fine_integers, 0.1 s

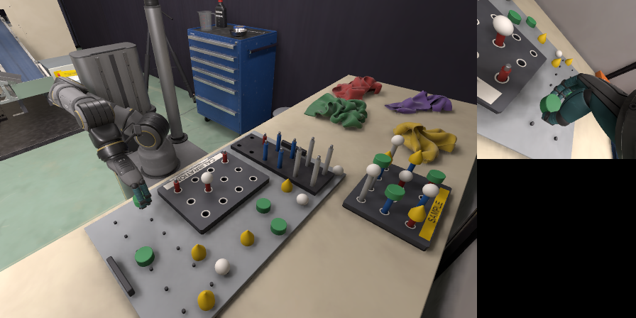R 329 -178 72, 0 0 -100, 100 -9 0, 32, tips 13 16 104, 20 61 106, 5 61 106. Base. Camera 799 -297 514, -57 55 -61, 70 71 -1
32936,-17770,7221,23138,21229,-11,3249,1306,1569,10430,2041,6079,10579,513,6077,10554,0,0,0

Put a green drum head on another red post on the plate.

33028,-11561,10017,23132,21265,-16,1793,1356,2119,10369,2000,5756,10535,513,5760,10476,0,0,0
